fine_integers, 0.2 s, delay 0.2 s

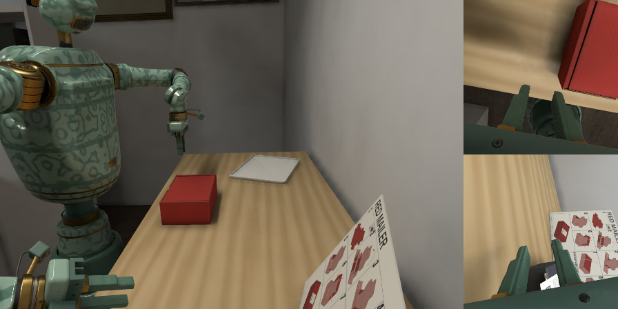R 410 -560 117, 79 52 -34, 39 1 92, 30. L 352 165 163, 0 1 -100, 1 -100 -1, 30. Base. Camera 639 -990 490, -7 96 -29, 100 7 -3
41016,-55966,11694,12697,18706,14689,3000,35205,16541,16334,-31358,-150,-43,2977,0,0,0

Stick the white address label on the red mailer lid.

41101,-56092,11552,12709,18698,14708,3000,35245,16400,16338,-31344,-151,-35,2977,1104,-5589,0
